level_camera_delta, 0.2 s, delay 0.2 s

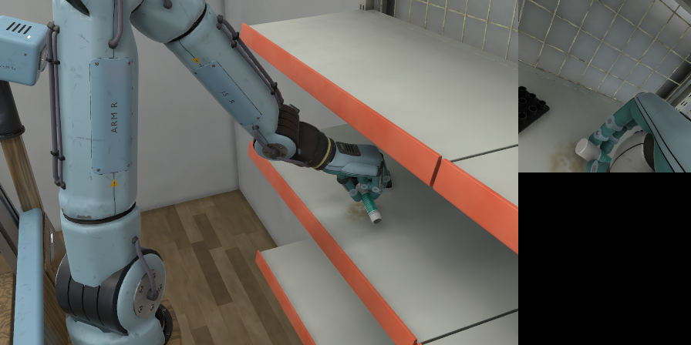R 180 530 847, 31 94 17, 95 -32 5, 13, tips 15 23 125, 25 51 126, 6 51 126, -10 41 57, -22 41 52. Camera 588, -3 49 87, 100 5 0

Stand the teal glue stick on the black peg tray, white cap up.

R503483534529521490487t502519496i496490496m500492496r499501499l500501499
